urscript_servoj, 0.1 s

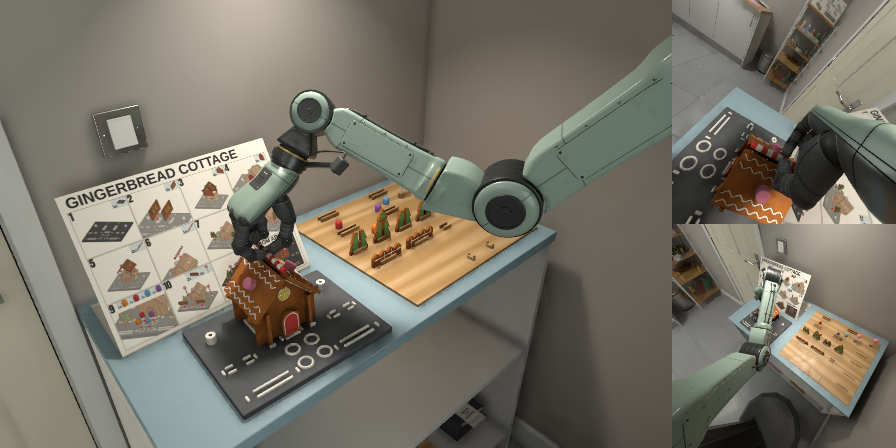R joints -45 36 79 29 -90 -47, 467 536 152, 0 0 -100, -14 99 0, 0, tips 22 44 128, 25 67 130, 8 53 78, -13 50 69. Torso joints 729. Camera -253 689 631, 80 -32 -50, -39 -92 -4
servoj([-0.7793, 0.6223, 1.3763, 0.5009, -1.5771, -0.8206])
rq_move(255)
set_thumb([0.022, 0.044, 0.128])
set_index([0.025, 0.067, 0.130])
set_middle([0.008, 0.053, 0.078])
set_ring([-0.013, 0.050, 0.069])
set_torso([0.729])

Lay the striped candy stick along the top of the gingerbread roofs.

servoj([-0.7796, 0.6158, 1.3849, 0.4934, -1.5713, -0.8054])
set_thumb([0.022, 0.046, 0.127])
set_index([0.025, 0.065, 0.129])
set_middle([0.008, 0.053, 0.079])
